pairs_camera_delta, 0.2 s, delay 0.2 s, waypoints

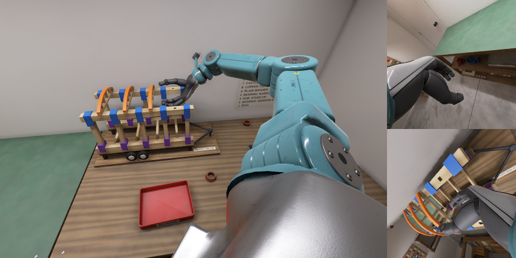R -115 -139 669, -98 15 -15, 1 75 66, 62, tips 15 8 125, 21 85 126, 4 85 126. L -553 386 47, 0 78 63, 87 31 -39, 50, tips 15 -14 124, 22 -80 125, 4 -79 126. Base. Head -60 39. Camera 571, 0 -78 -63

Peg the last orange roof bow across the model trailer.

R: position x=+0 y=+0 z=+0 grip=+1 thumb thumb_x=+0 thumb_y=+0 thumb_z=+0 index index_x=+1 index_y=+0 index_z=+0 middle middle_x=+0 middle_y=+0 middle_z=+0 | L: position x=+0 y=+0 z=+0 grip=+1 thumb thumb_x=+0 thumb_y=+1 thumb_z=+0 index index_x=+0 index_y=+0 index_z=+0 middle middle_x=+0 middle_y=-1 middle_z=+0 | base forward=-38 left=-30 turn_left=-0.3
